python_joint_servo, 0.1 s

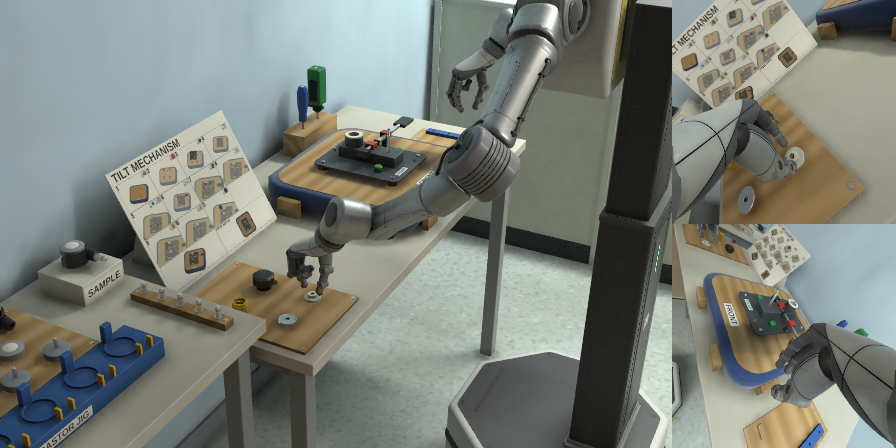R joints 5 72 -49 139 24 -45 34, 404 -256 180, 0 1 -100, 76 65 1, 26, tips 15 29 134, 26 72 136, 7 72 135, -11 43 71. L joints -10 68 -36 99 26 -19 39, 433 520 33, 0 0 -100, -99 16 0, 13, tips 15 -30 134, 16 -72 135, 7 -47 80, -11 -44 72. Torso joints 869. Base. Camera -458 1999 1116, 43 -77 -48, -87 -49 0
right.servo_j([0.090, 1.259, -0.858, 2.427, 0.421, -0.788, 0.597])
right.gripper.move(0.026)
right.move_thumb(0.015, 0.029, 0.134)
right.move_index(0.026, 0.072, 0.136)
right.move_middle(0.007, 0.072, 0.135)
right.move_ring(-0.011, 0.043, 0.071)
left.servo_j([-0.172, 1.190, -0.631, 1.729, 0.457, -0.325, 0.676])
left.gripper.move(0.013)
left.move_thumb(0.015, -0.030, 0.134)
left.move_index(0.016, -0.072, 0.135)
left.move_middle(0.007, -0.047, 0.080)
left.move_ring(-0.011, -0.044, 0.072)
torso.move(0.869)
base.move(0.000, 0.000, 0.000)

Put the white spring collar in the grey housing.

left.servo_j([-0.163, 1.161, -0.642, 1.694, 0.450, -0.314, 0.661])
left.gripper.move(0.014)
